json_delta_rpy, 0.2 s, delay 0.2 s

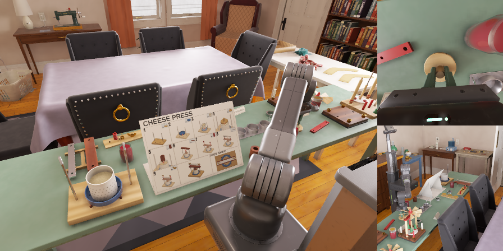R 468 -617 39, 0 0 -100, 4 100 0, 21. Base. Camera -232 375 731, 75 -35 -56, -42 -91 1

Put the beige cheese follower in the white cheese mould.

{"arm": {"position": {"x": 0.2, "y": -0.6, "z": 49.9}, "grip": 0.00}}
